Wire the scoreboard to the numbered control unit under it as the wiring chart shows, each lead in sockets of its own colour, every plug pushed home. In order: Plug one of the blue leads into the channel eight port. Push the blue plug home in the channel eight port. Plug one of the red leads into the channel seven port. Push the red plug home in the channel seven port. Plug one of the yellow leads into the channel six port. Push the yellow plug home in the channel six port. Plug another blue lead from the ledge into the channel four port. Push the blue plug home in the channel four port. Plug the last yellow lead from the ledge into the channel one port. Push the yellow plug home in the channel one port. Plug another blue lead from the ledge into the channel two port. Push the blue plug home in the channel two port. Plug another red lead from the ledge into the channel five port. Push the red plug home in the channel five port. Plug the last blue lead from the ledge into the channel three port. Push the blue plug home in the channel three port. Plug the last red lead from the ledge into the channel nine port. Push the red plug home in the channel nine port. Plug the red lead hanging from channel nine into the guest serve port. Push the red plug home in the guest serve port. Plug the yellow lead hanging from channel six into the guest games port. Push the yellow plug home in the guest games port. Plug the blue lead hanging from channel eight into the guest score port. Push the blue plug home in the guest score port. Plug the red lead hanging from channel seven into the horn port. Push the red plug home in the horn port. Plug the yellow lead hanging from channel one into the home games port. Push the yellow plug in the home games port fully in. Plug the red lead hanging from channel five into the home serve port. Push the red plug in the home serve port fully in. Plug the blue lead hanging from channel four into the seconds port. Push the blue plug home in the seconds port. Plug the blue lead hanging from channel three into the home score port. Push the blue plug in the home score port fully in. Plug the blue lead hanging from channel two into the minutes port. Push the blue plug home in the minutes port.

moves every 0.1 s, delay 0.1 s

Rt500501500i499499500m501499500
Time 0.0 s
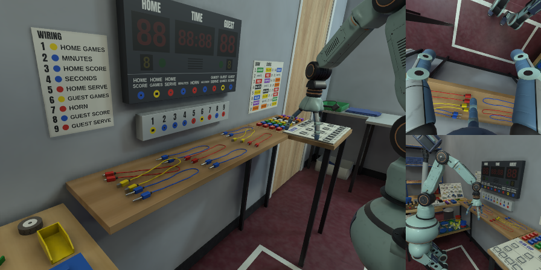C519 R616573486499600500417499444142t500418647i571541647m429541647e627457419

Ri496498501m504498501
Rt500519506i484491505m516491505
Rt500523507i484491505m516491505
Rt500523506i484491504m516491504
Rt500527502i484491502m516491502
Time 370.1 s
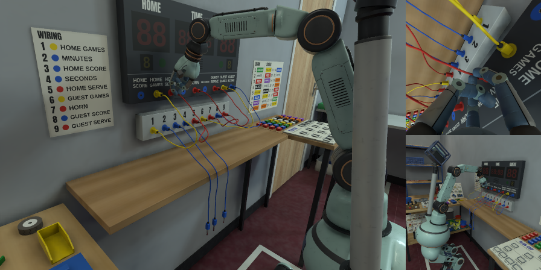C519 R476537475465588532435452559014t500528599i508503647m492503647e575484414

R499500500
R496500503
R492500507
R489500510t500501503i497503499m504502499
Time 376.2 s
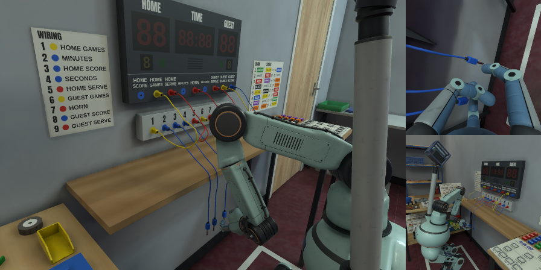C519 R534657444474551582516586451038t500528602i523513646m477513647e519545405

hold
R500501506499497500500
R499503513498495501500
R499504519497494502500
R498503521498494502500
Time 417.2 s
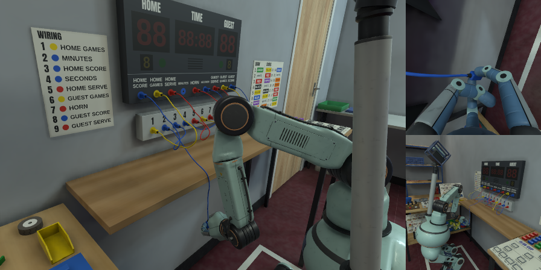C519 R514656434467554578520584450021t500528600i512504645m486504646e520538397

R509457485493510497500
R509448484490514496500
R508440485487517496500
R507436486485520496500
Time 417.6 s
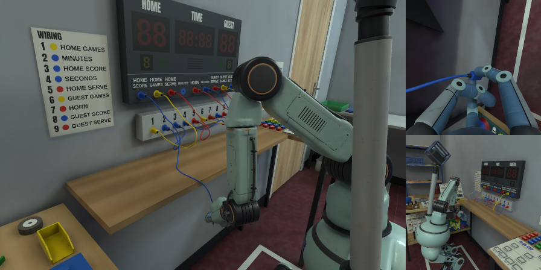C519 R518637428481563575514577438021t500528601i512504645m486505646e532515393

R507435487482521497500
R507435489481521498500
R505434493479521500500
R502435498477520502500
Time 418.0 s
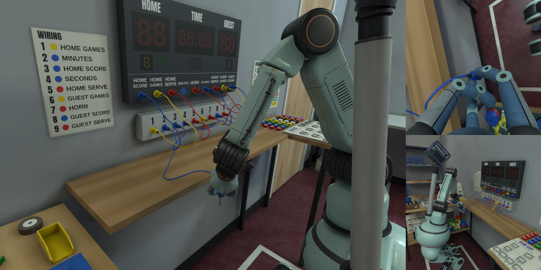C519 R521609422503581558494558419021t500528600i512504645m486505647e562488399

R498433504474519504500
R495434509473519506500
R493434514472519508500
R492436516472518510500
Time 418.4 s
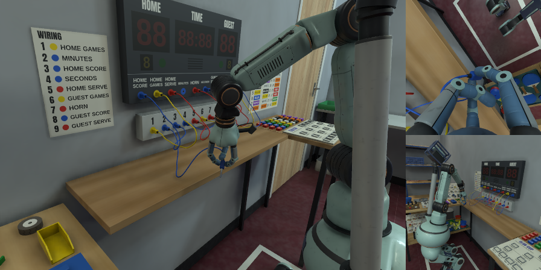C519 R520581422506597522465522409021t500528600i512504645m486505647e590478405

R491436516472517513500
R491437516474517514500
R491441518477519515500
R492449520481521514500
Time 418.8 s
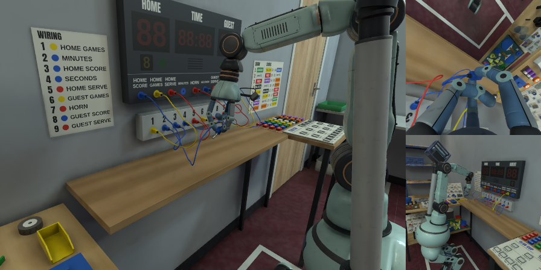C519 R516554428486598483442479421021t500528601i512504645m486505647e601477402

R491457524486524512500
R490465528491528509500
R489475532496531505500
R489482536499533501500
